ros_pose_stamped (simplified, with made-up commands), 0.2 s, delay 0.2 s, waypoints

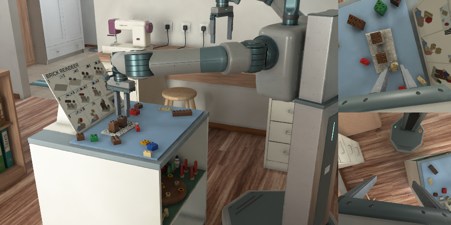R 507 -127 330, 0 0 -100, 0 100 0, 128. L 597 474 53, 0 0 -100, 98 22 0, 40. Camera -720 1439 685, 67 -65 -36, -70 -72 -2
right_pose: {position: {x: 0.5070, y: -0.1266, z: 0.3301}, orientation: {x: 0.000, y: -1.000, z: 0.001, w: 0.001}}
right_gripper: {position: 0.1280}
left_pose: {position: {x: 0.5973, y: 0.4737, z: 0.0527}, orientation: {x: 0.625, y: 0.781, z: 0.001, w: 0.001}}
left_gripper: {position: 0.0401}

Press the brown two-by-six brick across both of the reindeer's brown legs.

right_pose: {position: {x: 0.5076, y: -0.1270, z: 0.3294}, orientation: {x: -0.004, y: -1.000, z: 0.000, w: 0.001}}
left_pose: {position: {x: 0.5443, y: 0.3691, z: 0.0894}, orientation: {x: 0.762, y: 0.648, z: 0.001, w: 0.002}}
